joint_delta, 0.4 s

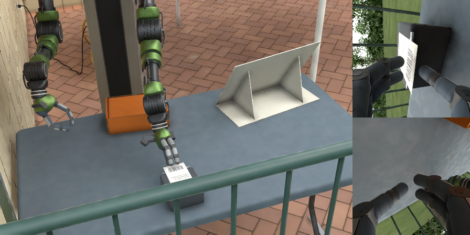R joints -11 16 80 2 -67 -101, 628 -14 865, 13 70 -71, -58 63 52, 8, tips 0 -13 146, 12 12 147, -12 12 146. L joints 11 30 42 -12 -40 22, 774 407 819, 86 41 -31, -28 -13 -95, 20, tips 0 19 145, 12 -18 147, -12 -18 147. Torso joints 668. Base. Camera 2005 628 1876, -81 -13 -57, -12 99 -5

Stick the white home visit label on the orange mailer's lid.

R500500500500500500499t500500499i500500500m500500500 L498501499496498508491t500495500i500505500m500505500 B500500500
